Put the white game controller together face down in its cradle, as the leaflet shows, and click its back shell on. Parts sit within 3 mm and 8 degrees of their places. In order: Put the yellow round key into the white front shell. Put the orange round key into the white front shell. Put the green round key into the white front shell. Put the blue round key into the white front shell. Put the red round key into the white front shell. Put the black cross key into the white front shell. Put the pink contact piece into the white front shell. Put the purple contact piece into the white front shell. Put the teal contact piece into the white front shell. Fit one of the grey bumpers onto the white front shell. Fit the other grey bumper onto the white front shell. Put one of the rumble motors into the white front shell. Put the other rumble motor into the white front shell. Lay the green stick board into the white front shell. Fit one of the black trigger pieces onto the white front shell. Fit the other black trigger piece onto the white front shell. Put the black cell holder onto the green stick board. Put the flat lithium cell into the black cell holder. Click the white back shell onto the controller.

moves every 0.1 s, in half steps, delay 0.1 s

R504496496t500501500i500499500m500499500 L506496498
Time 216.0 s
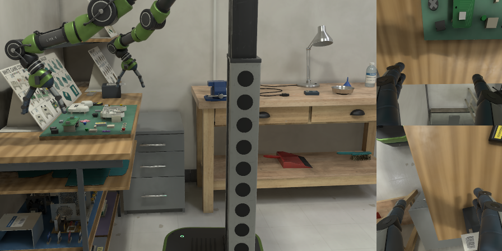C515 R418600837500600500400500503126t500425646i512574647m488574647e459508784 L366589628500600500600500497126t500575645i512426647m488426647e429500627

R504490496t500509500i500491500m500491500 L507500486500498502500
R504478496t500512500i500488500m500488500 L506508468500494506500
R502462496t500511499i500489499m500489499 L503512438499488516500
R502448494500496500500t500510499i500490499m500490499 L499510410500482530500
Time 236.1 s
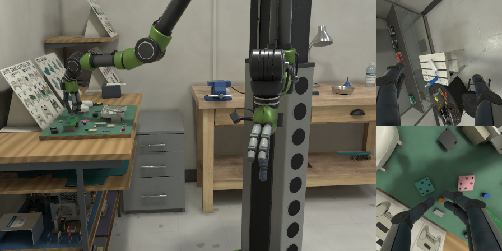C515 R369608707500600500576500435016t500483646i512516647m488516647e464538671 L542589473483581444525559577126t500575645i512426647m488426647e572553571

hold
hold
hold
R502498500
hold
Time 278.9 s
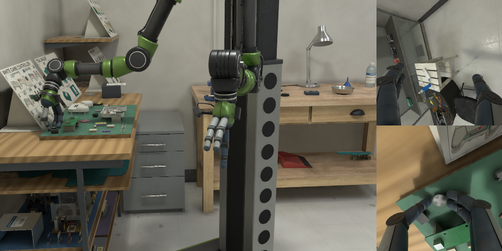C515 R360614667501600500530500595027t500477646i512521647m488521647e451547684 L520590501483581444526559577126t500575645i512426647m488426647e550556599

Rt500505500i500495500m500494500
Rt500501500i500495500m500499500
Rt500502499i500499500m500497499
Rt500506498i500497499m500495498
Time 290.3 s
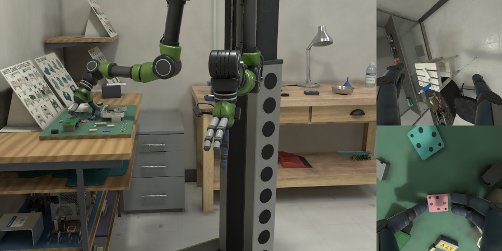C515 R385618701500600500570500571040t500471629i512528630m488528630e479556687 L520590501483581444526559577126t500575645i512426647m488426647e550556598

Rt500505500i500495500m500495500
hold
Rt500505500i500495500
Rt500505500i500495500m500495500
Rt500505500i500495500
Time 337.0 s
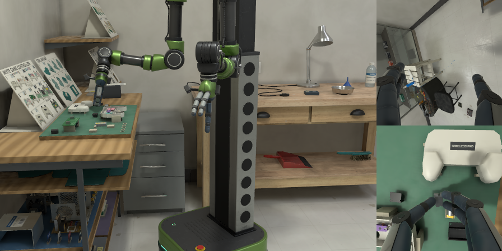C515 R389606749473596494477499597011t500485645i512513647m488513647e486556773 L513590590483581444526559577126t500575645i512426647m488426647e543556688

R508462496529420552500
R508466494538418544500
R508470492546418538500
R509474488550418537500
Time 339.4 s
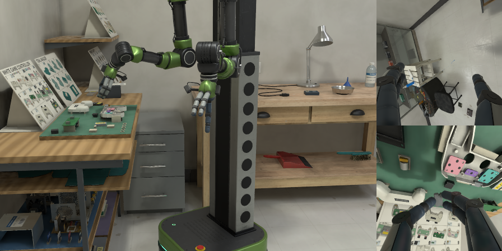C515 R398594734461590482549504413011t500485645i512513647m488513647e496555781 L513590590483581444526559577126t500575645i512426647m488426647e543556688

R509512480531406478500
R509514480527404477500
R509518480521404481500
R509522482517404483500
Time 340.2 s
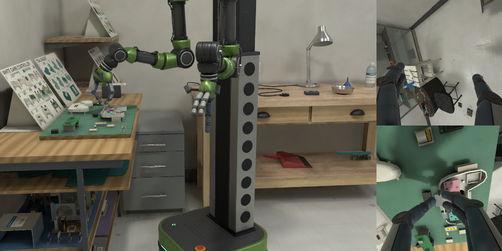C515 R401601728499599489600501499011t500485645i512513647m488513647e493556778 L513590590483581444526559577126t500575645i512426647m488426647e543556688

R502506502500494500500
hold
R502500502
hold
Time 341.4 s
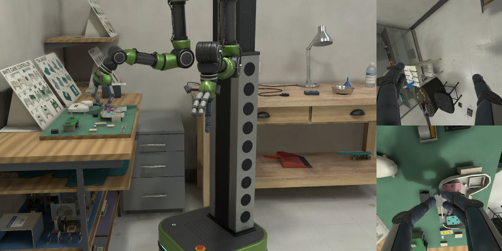C515 R401604728501599489600500504011t500485645i512513647m488513647e493556778 L513590590483581444526559577126t500575645i512426647m488426647e543556688

R502504502
R502504502
hold
R502502502
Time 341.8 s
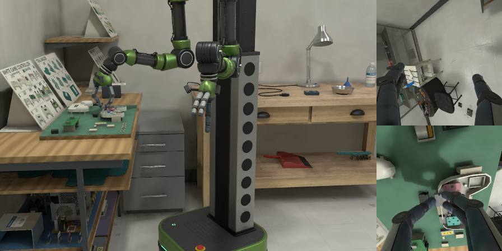C515 R402604728501599488600499502011t500485645i512513647m488513647e494556778 L513590590483581444526559577126t500575645i512426647m488426647e543556688

R502500504
Ri500497499m500495498
R502500504
R502502502502500500500
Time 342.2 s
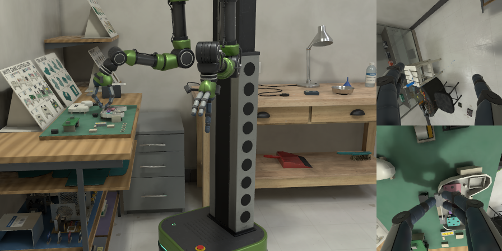C515 R402605728501599488600499502011t500485645i512513647m488513647e494556778 L513590590483581444526559577126t500575645i512426647m488426647e543556688

R502504500506500500500
R500504496512500501500
R500502496518500501500
R500500496518500501500
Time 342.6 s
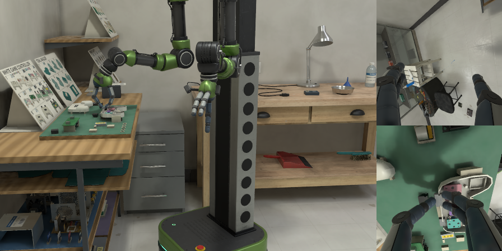C515 R402605728501600492600499502011t500485645i512513647m488513647e493556778 L513590590483581444526559577126t500575645i512426647m488426647e543556688

R502500498514500501500
hold
hold
hold
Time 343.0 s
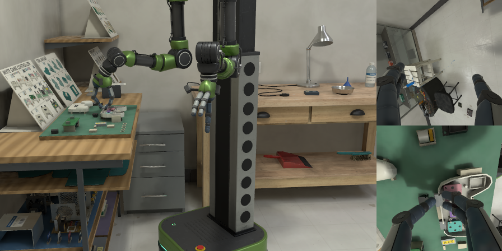C515 R402606728500600500600500502011t500485645i512513647m488513647e491556777 L513590590483581444526559577126t500575645i512426647m488426647e543556688

hold
hold
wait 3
Rt500503499i500498500m500498499
Rt500501500i500499500m500499500
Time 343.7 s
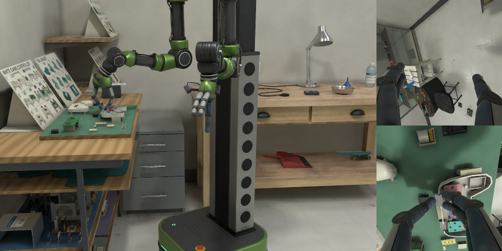C515 R402606728500600500600500502011t500485645i512513647m488513647e490556776 L513590590483581444526559577126t500575645i512426647m488426647e543556688

Rt500499500i500501500m500501500
Rt500497500i500502500m500502500
Rt500497500i500503500m500503500
hold
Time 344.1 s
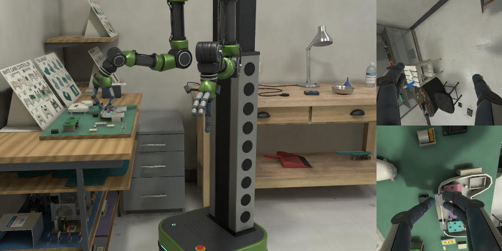C515 R402606728500600500600500502015t500483646i512515647m488514647e490556776 L513590590483581444526559577126t500575645i512426647m488426647e543556688

hold
Rm500502500
R502494500m500502500
R502484500m500502500
R502476500
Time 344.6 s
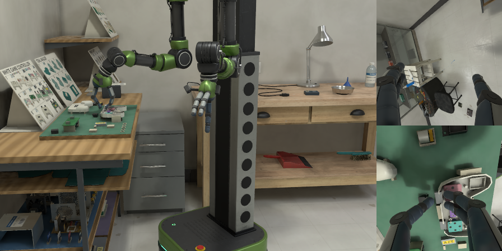C515 R402605728500600500600500502018t500481646i512517647m488517646e490556776 L513590590483581444526559577126t500575645i512426647m488426647e543556688

R502480502i500501499
hold
hold
hold
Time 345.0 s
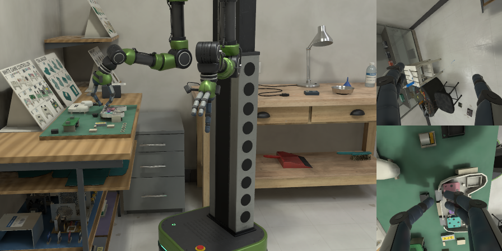C515 R402602728500600500600500502019t500481646i512517646m488517647e490556776 L513590590483581444526559577126t500575645i512426647m488426647e543556688

R499486520500502500500t500498500i500502500m500502500
R496474542500506500500t500494500i500507500m500507500
R492470586500512500500
R488476622500518500500
R486490651500524500500
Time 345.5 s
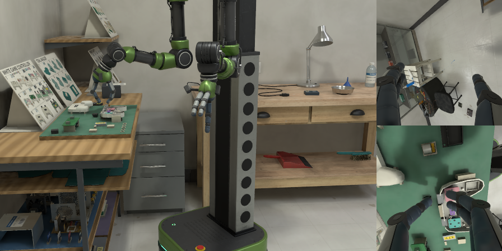C515 R401599733500600500600500499029t500477646i512522646m488522647e492556777 L513590590483581444526559577126t500575645i512426647m488426647e543556688

R484502663500526500500
R486526659502526500500
R487546641502524500500
R491560600502518500500
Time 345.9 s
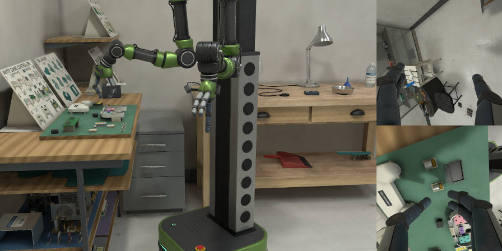C515 R398599759501600499599499486032t500475646i512524646m488524647e498555776 L513590590482581444526559577126t500575645i512426647m488426647e543556688

R495560558502512500500
R499542526
R501522510
hold
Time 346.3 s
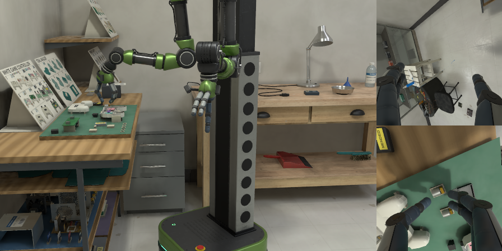C515 R396608772501600499597499477032t500475646i512524646m488524647e499555774 L513590590483581444526559577126t500575645i512426647m488426647e543556688

hold
R502500500
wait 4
R502502500500500502500
R502508500
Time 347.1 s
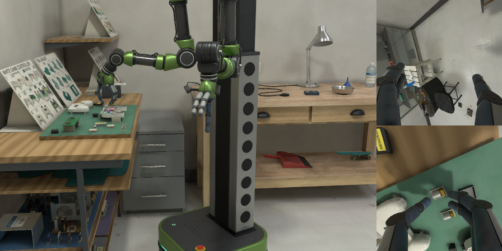C515 R396610772501600500597499477032t500475646i512524646m488524647e499555774 L513590590483581444526559577126t500575645i512426647m488426647e543556688

R502514502
R500518502
R500520502
R500518500
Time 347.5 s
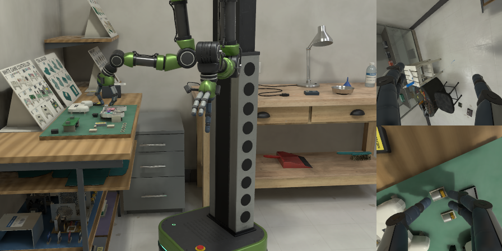C515 R396611772500600500597500477032t500475646i512524646m488524647e500555774 L513590590483581444526559577126t500575645i512426647m488426647e543556688

R502512500
hold
hold
hold
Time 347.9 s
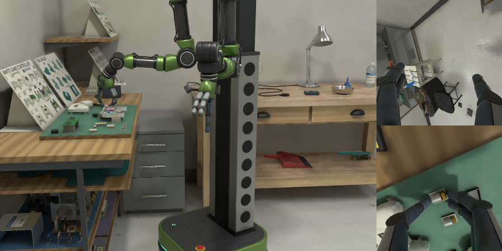C515 R396614772500600500597500477032t500475646i512524646m488524647e499555774 L513590590483581444526559577126t500575645i512426647m488426647e543556688

Rt500505500i500496500m500496500
Rt500506500i500495500m500495500
Rt500506500m500495500
Rt500500499i500495500m500495500
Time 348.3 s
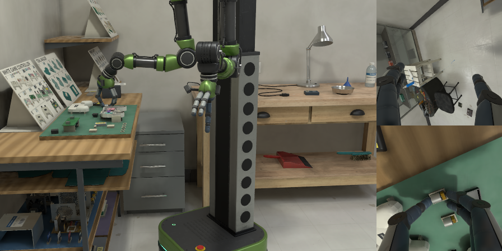C515 R396614772500600500597500477025t500478646i512521647m488521647e500555774 L513590590483581444526559577126t500575645i512426647m488426647e543556688

Ri500499500m500495500
Ri500501500m500495500
Ri500501500m500495500
Rm500495500
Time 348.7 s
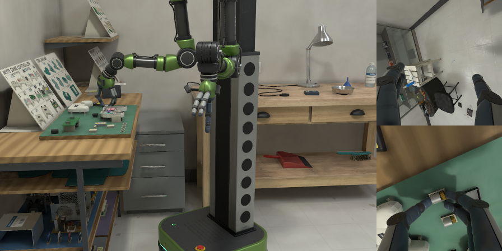C515 R396614772500600500597500477023t500478645i512521647m488515647e500555774 L513590590483581444526559577126t500575645i512426647m488426647e543556688

Rm500495500
Rm500495500
Rm500495500
Rm500495500
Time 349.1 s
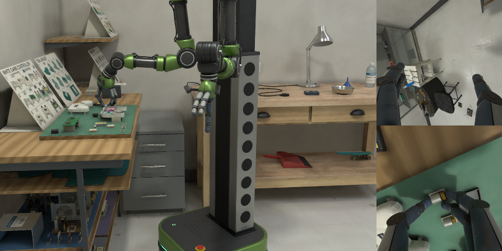C515 R396614772500600500597500477020t500478645i512521647m488509647e500555774 L513590590483581444526559577126t500575645i512426647m488426647e543556688

Rt500501500i500498500m500499500
Rt500503499i500497499m500499499
hold
Rt500503499i500497499m500499499
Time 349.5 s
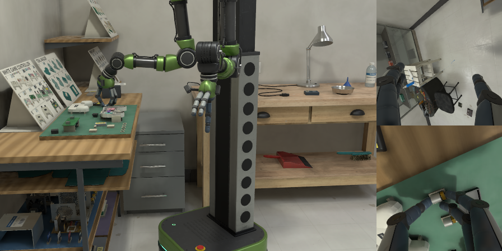C515 R396614772500600500597500477018t500478645i512520647m488506646e500555774 L513590590483581444526559577126t500575645i512426647m488426647e543556688

R500498502
hold
hold
R502496500
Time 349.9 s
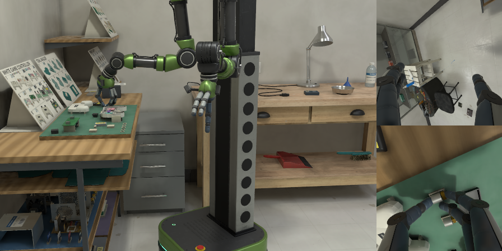C515 R396614772500600500597500477016t500480644i512520646m488506646e499555774 L513590590483581444526559577126t500575645i512426647m488426647e543556688

R502494500
R502480500
R504462498
R513432485
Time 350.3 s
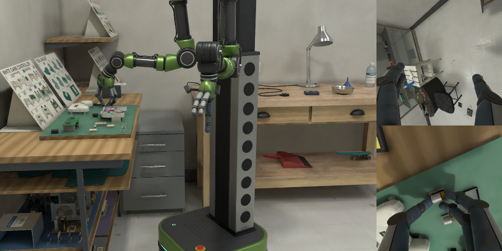C515 R396612772500600500597500477015t500480644i512519646m488506646e499555774 L513590590483581444526559577126t500575645i512426647m488426647e543556688

R524414463
R546414428
R565432397
R583458374
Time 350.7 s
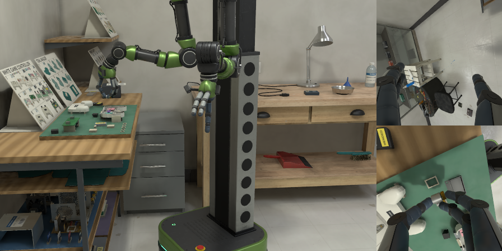C515 R401599764500600500597500477015t500480644i512519646m488506646e502555775 L513590590483581444526559577126t500575645i512426647m488426647e543556688

R589482364
R587502364
R581518376
R559534409
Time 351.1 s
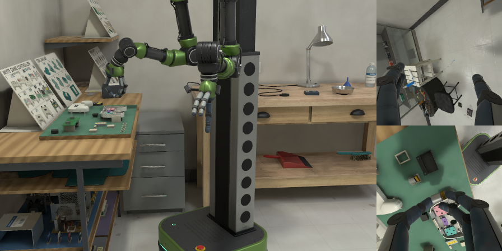C515 R415596742499600501597501477015t500480644i512519646m488506646e504554784 L513590590483581444526559577126t500575645i512426647m488426647e543556688

R537540444
R517534475498502498500
hold
hold
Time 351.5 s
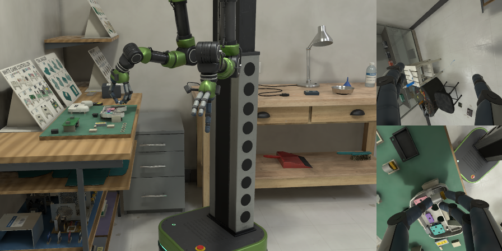C515 R421602733500600500597500477015t500480644i512519646m488506646e501554788 L513590590483581444526559577126t500575645i512426647m488426647e543556688

hold
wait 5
R502504500
R500508500
R500510500
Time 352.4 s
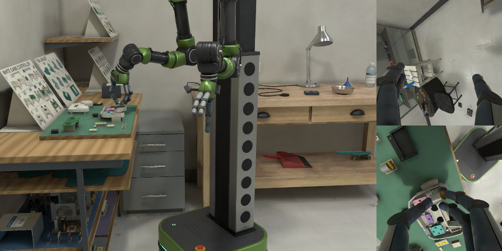C515 R421603733500600500597500476015t500480644i512519646m488506646e501554788 L513590590483581444526559577126t500575645i512426647m488426647e543556688

R500508502
R502506502
R502504502
hold
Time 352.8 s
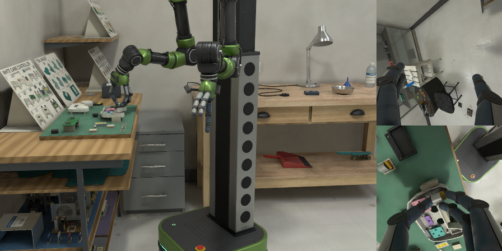C515 R421604733500600500597500476015t500480644i512519646m488506646e501554788 L513590590483581444526559577126t500575645i512426647m488426647e543556688

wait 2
Rt500501500i500499500
Rt500501500i500499500
Rt500498500i500502500m500502500
Rt500497500i500503500m500503500
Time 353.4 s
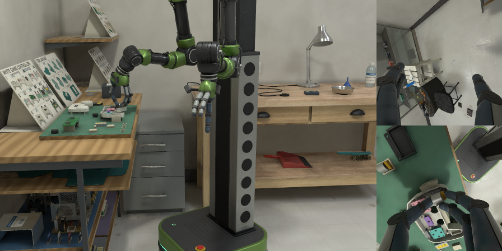C515 R421605733500600500597500476016t500480645i512520647m488506646e501554788 L513590590483581444526559577126t500575645i512426647m488426647e543556688

Rt500496500i500504500m500505500
Ri500502500m500509500
Rt500500501m500513501
Rm500511501
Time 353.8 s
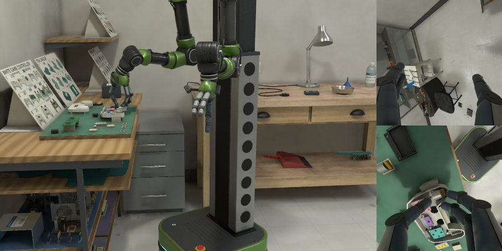C515 R421605733500600500597500476024t500476645i512523647m488511645e501554788 L513590590483581444526559577126t500575645i512426647m488426647e543556688

hold
hold
R489484511t500498500i500501500m500503500
R474470529
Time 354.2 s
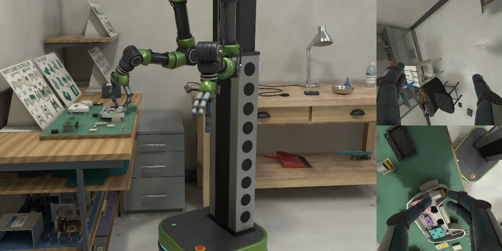C515 R421605733500600500597500476028t500477646i512523647m488521646e501554788 L513590590483581444526559577126t500575645i512426647m488426647e543556688

R441468559m500502500
R411480590500498502500
R392504607502498502500
R394530609
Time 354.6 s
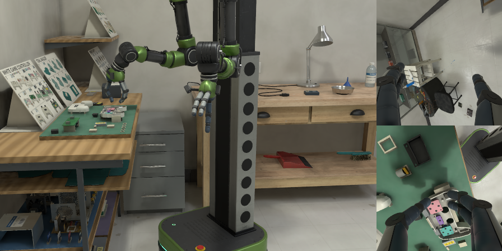C515 R413600740500600500597500477031t500475646i512524647m488524647e501554784 L513590590482581444526559577126t500575645i512426647m488426647e543556688

R422548582
R453556552
R481542525
hold
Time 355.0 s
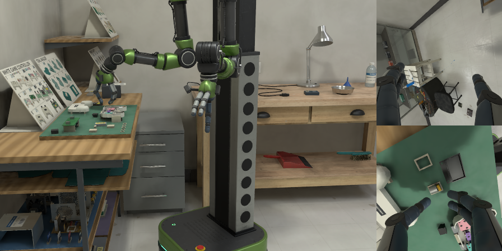C515 R398607754500600500597500477032t500475646i512524647m488524647e497555777 L513590590483581444526559577126t500575645i512426647m488426647e543556688

hold
hold
hold
hold
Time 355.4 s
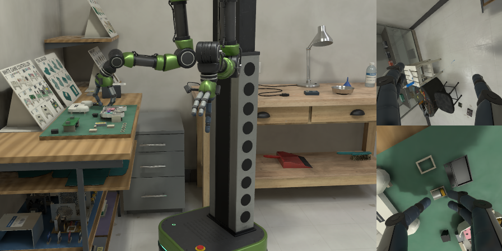C515 R397609756500600501597501477032t500475646i512524647m488524647e497556777 L513590590483581444526559577126t500575645i512426647m488426647e543556688

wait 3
R502504500498498500500
R502508502
R502516502
R502520502
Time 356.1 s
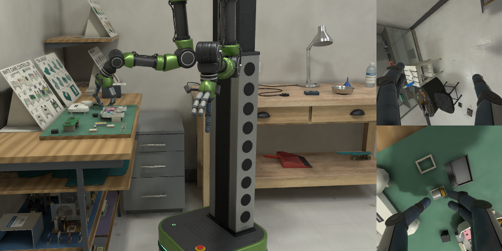C515 R397610756500600500598500478032t500475646i512524647m488524647e497555777 L513590590483581444526559577126t500575645i512426647m488426647e543556688

R500520502
R500516502
hold
R502506500
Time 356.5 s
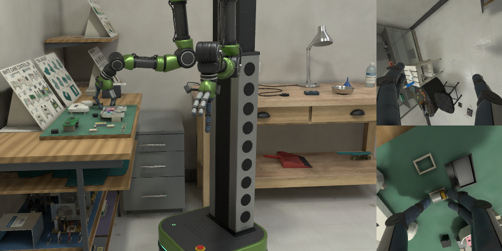C515 R397613756500600500598500478032t500475646i512524647m488524647e497556776 L513590590483581444526559577126t500575645i512426647m488426647e543556688

hold
R502500500
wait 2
Rt500505500i500495500m500495500
hold
